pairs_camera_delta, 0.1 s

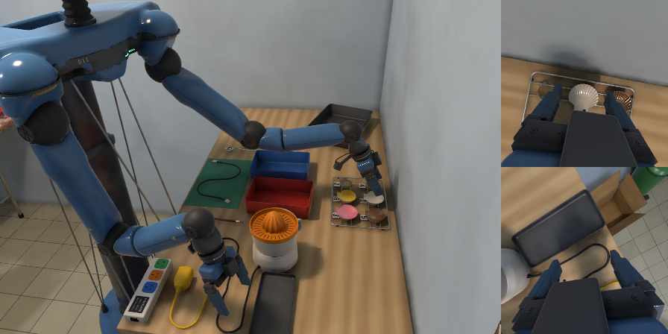R -41 324 1006, 35 86 36, -51 50 -70, 94. L 434 58 1354, 52 76 39, -19 55 -81, 81. Base. Camera 1700, -7 -83 -55

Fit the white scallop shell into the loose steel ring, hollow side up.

R: position x=+0 y=+0 z=+0 | L: position x=-3 y=+20 z=+11 | base forward=+0 left=+0 turn_left=+0.0
